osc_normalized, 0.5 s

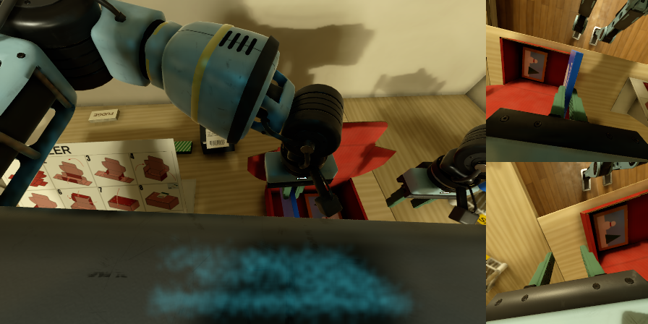R 314 -382 956, 1 -1 -100, 0 100 -1, 50. L 294 -90 1028, 1 -6 -100, -8 99 -6, 10. Base. Head 2 56. Camera 101 4 1419, 56 2 -83, 4 -100 0

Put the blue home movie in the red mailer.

[0.000, 0.000, 0.000, 0.000, 0.000, 0.000, 0.09, 0.156, -0.452, -0.150, -0.341, -0.038, 0.001, 0.87, 0.000, 0.000, 0.000, 0.000, 0.000]
